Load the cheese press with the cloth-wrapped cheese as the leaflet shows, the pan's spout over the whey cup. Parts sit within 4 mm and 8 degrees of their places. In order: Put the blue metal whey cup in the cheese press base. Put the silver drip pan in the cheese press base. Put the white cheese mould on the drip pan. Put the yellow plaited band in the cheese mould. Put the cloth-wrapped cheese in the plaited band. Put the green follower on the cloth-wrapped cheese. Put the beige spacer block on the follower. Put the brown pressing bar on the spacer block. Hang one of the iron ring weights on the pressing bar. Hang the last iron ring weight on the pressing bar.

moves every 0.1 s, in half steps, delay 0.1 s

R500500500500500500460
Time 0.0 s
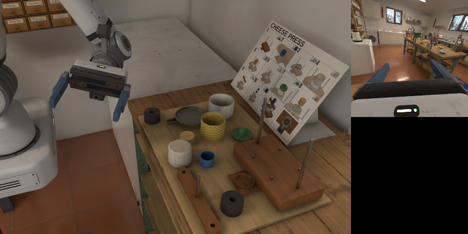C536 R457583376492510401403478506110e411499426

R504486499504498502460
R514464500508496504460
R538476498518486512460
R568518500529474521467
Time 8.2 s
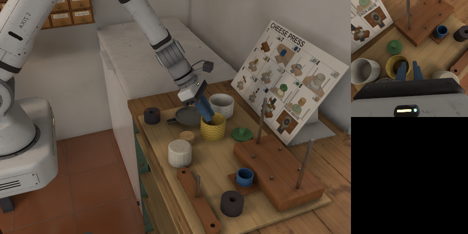C536 R526644454552583481467499406018e444519445

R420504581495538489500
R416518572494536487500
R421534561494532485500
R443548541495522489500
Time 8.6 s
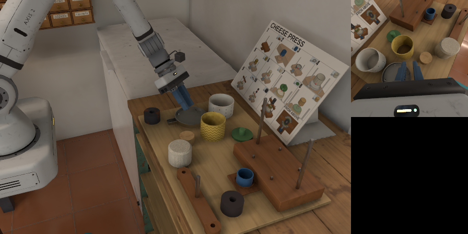C536 R508646472551577463441500420018e438521461

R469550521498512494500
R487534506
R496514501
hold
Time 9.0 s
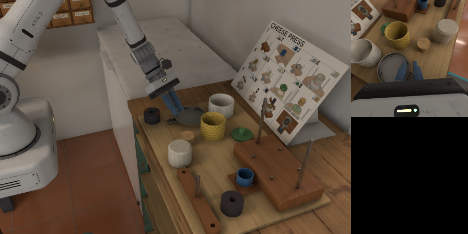C536 R501654476551575457434502425018e439527471

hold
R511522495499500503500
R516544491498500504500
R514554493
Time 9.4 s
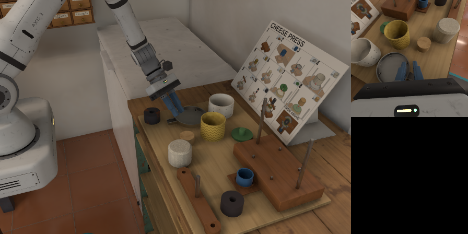C536 R502657475550575457434501425018e440528472

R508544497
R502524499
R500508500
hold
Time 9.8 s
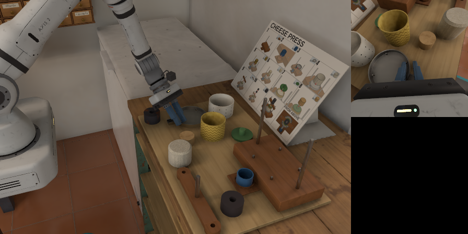C536 R504664475550575457434500425018e445535474

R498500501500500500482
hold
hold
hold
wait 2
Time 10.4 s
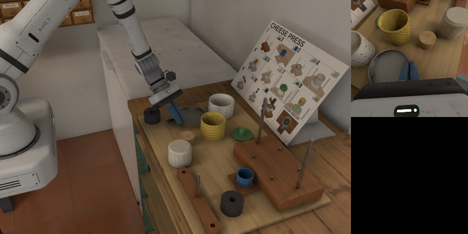C536 R504664475550575457434500425003e445535475

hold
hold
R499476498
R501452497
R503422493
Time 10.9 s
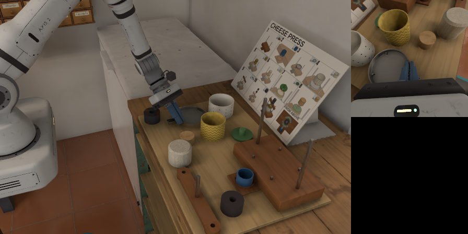C536 R504663475550575457434500424003e444534474

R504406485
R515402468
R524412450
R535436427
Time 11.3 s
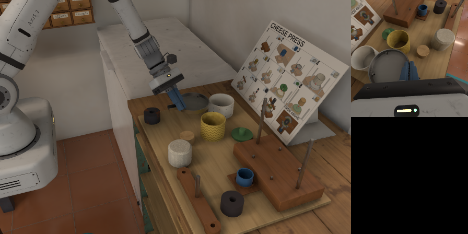C536 R505646472550575457435500424003e437522465

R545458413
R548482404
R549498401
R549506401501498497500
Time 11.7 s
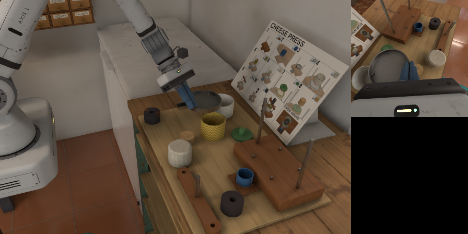C536 R514636455550575457434500424003e438516453

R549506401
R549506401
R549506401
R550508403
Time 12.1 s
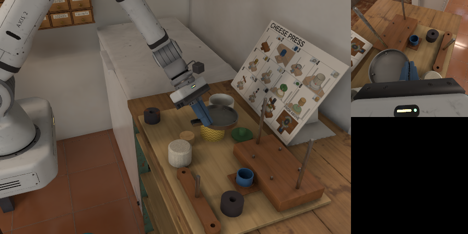C536 R523638438551575458435501424003e444517443

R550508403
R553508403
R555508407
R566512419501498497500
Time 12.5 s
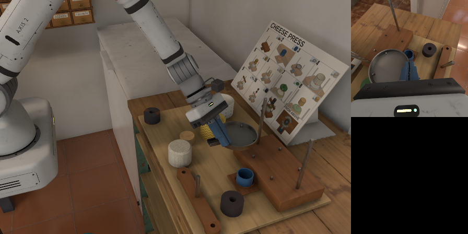C536 R535640416551575458435501424003e450521432

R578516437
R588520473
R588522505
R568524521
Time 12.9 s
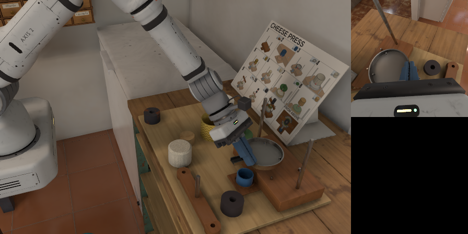C536 R550644403551575458436502423003e459529425

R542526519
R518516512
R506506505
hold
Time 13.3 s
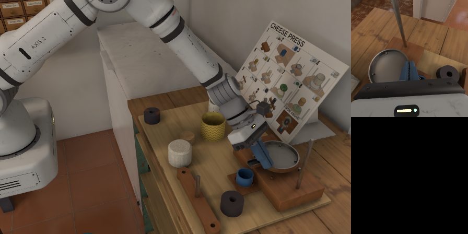C536 R561649406552575458436501423003e466537427

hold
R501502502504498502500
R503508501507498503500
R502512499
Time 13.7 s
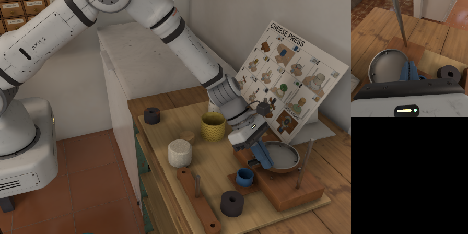C536 R561649406552575459436502423003e466537427

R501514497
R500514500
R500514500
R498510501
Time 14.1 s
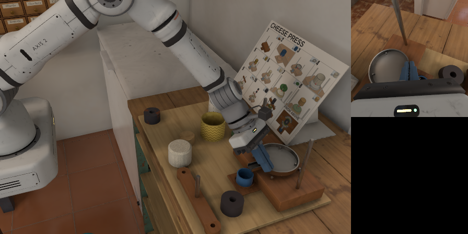C536 R561652406551577461437503423003e467539426

R498506501500500500511
hold
R500500500
hold
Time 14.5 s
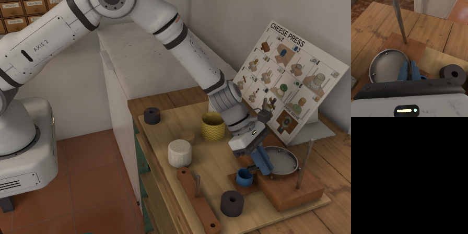C536 R561654406551577461436503423014e468540426

hold
hold
R500470500
R497440502
R481416515500500500500
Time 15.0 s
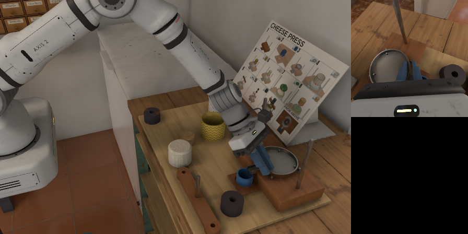C536 R561652406551577461437503423014e467539426

R460420534501498502500
R447448561501492504500
R441482584503482508500
R451512602505466511500
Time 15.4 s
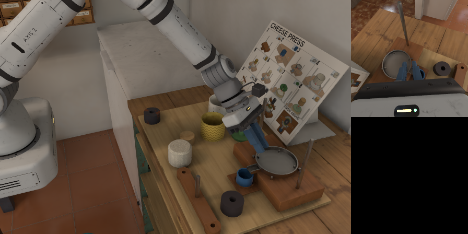C536 R555637412551577462438503421014e458527429

R466526613507454514540
R476532618507444514540
R483530621510440510540
R484524622509438506540
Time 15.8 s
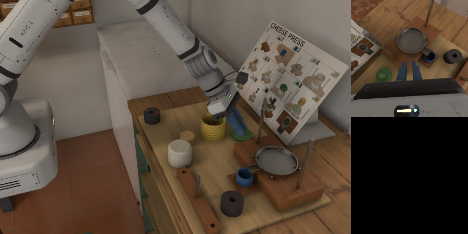C536 R546641434553583481464501407015e453523435

R486518621508438502540
R488512620509438496540
R485508619509438492540
R482502616508440487540
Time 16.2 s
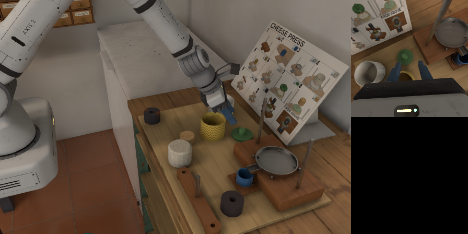C536 R543644459554584508505507400051e452524439

R482496616508440480540
R483494613508442473537
R484494608506446469500
R487506584504458473500
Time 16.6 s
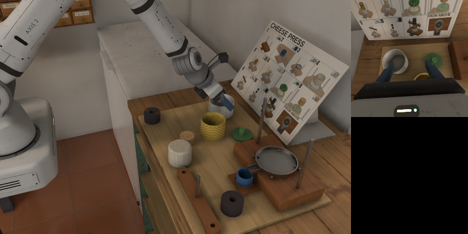C536 R539644482555576535546508412087e452525444

R492516559504470481500
R496518529502484489500
hold
hold
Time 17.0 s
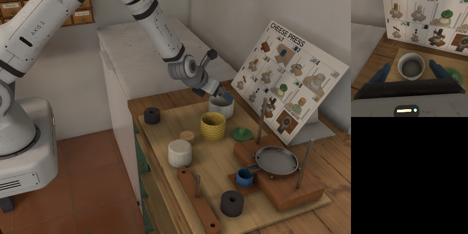C536 R537646495556567549565501424106e455529448

hold
R509510503503500501500
R520520508
R523534509
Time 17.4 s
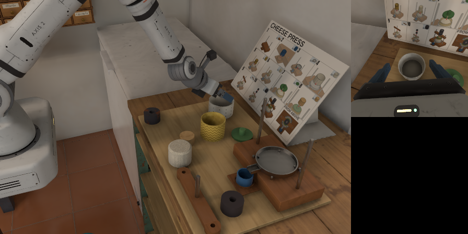C536 R537646495556566550565502424106e456530448

R520538508
R512534507
R507522503502498499460
R501512502502498499460
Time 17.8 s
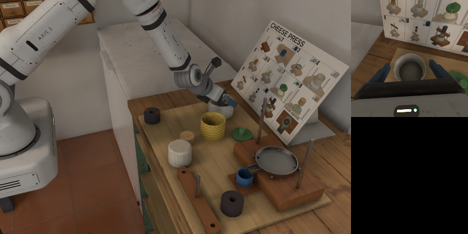C536 R541654497556566550565502424106e460536450

R500504500500500500460
R500502500500500500460
R500500500500500500490
R500500500500500500490
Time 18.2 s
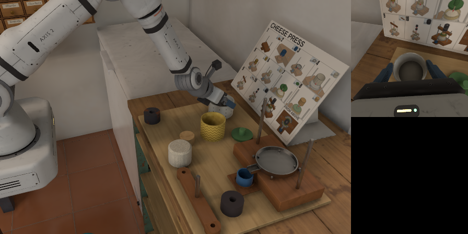C536 R541655497556565551566502425089e462538450

R500498500500500500490
R499478498
R499452496500502500500
R500422486500506500500
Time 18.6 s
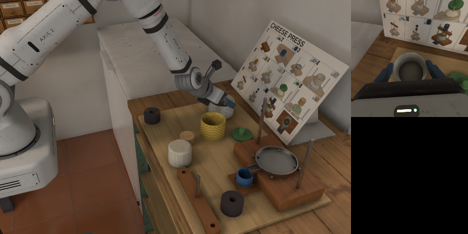C536 R541654497556566551566503425089e461537450

R497410468500508500500
R499420438500510500500
R498442409500510500500
R500472393500510500500
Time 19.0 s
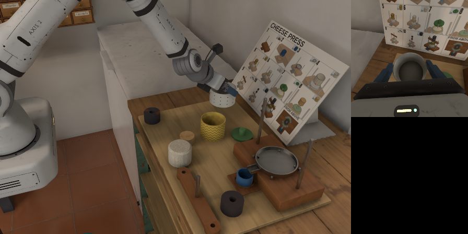C536 R541638491558566548562502422089e453526445

R500490386500510500500
R499502385498510501500
R499502385498508501500
R498502383500510500500
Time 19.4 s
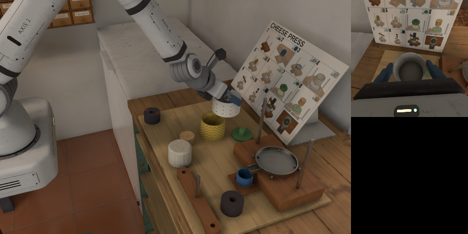C536 R541635468561566544557503418089e451521433

R500502384500510500500
R499502385500510500500
R499502385500510500500
R498502383500510500500
